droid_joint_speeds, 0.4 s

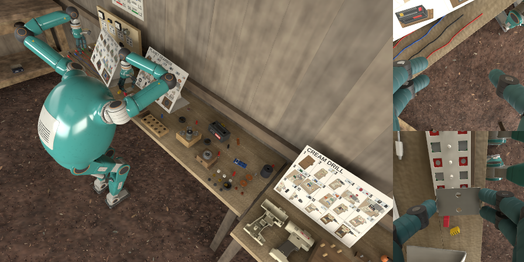R joints 126 37 -58 119 111 -101 -66, 314 19 144, -2 0 -100, -100 0 2, 48, tips 0 -34 145, 12 31 147, -12 33 146. L joints 95 144 -48 117 -51 102 -120, 264 465 233, 0 -1 -100, -65 -76 1, 70, tips 0 45 145, 12 -43 147, -12 -43 147. Torso joints 356. Base. Camera -333 -1056 1075, 55 41 -73, 68 -72 11

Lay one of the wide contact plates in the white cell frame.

[-0.11, -0.06, -0.09, -0.04, -0.14, 0.04, -0.11, 0.73, 0.000, 0.000, 0.000, 0.000, 0.000, 0.000, 0.000, 0.000, 0.000, 0.00, 0.00, 0.00, 0.00, 0.00, 0.00, 0.00, 0.49, 0.000, -0.007, 0.000, 0.000, 0.007, 0.000, 0.000, 0.010, 0.000, 0.000, 0.000, 0.000, 0.000]
